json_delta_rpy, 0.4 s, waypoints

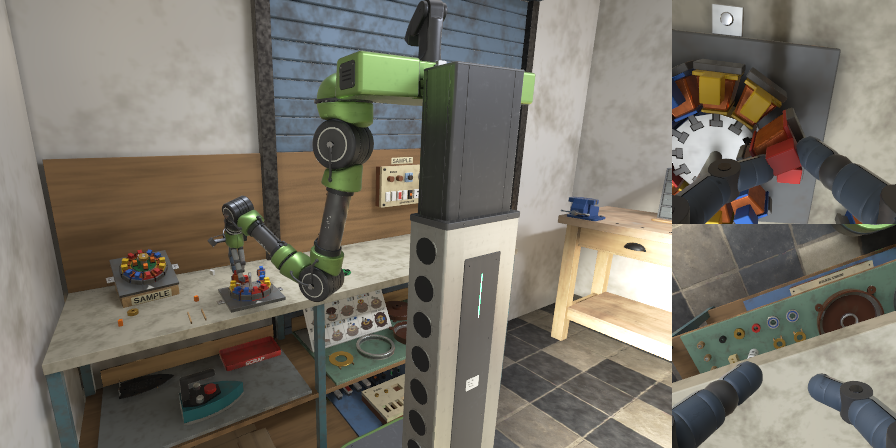R 267 -478 98, 0 0 -100, 24 97 0, 66, tips 0 -21 146, 12 104 128, -12 21 147. L 477 415 83, 3 1 -100, 100 1 3, 56, tips 0 15 146, 12 -104 128, -12 -12 143. Base. Camera -701 689 519, 85 -48 -23, -50 -87 -1

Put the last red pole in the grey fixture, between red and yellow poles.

{"right": {"position": {"x": 0.1, "y": 0.0, "z": 0.0}, "grip": 0.52, "thumb": {"thumb_x": 0.0, "thumb_y": -0.2, "thumb_z": 0.2}, "index": {"index_x": 0.0, "index_y": 0.4, "index_z": 0.2}, "middle": {"middle_x": 0.0, "middle_y": -0.1, "middle_z": 0.1}}, "left": {"position": {"x": -0.2, "y": 0.3, "z": -28.5}, "grip": 0.32, "thumb": {"thumb_x": 0.0, "thumb_y": -12.2, "thumb_z": -4.6}, "index": {"index_x": 0.0, "index_y": 0.7, "index_z": 0.6}, "middle": {"middle_x": 0.0, "middle_y": 13.3, "middle_z": -5.8}}, "base": {"forward": 0.1, "left": 0.1, "turn_left": 0.0}}
